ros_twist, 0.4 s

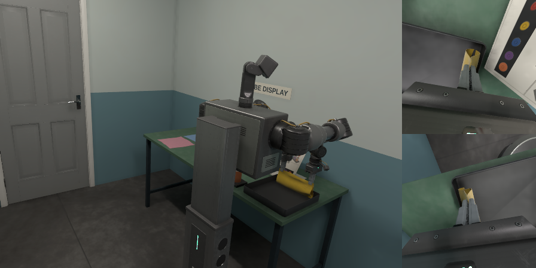R 603 -122 912, 0 0 -100, -100 7 0, 3. L 617 87 913, 0 0 -100, 100 -7 0, 3. Base. Camera -921 -796 1636, 64 71 -30, 76 -65 7

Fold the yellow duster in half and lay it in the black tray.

right_twist: {linear: {x: -0.048, y: 0.004, z: -0.038}, angular: {x: 0.00, y: 0.00, z: 0.00}}
right_gripper: {position: 0.005}
left_twist: {linear: {x: -0.049, y: 0.002, z: -0.038}, angular: {x: 0.00, y: 0.00, z: 0.00}}
left_gripper: {position: 0.003}
cmd_vel: {linear: {x: 0.000, y: 0.000}, angular: {z: 0.000}}
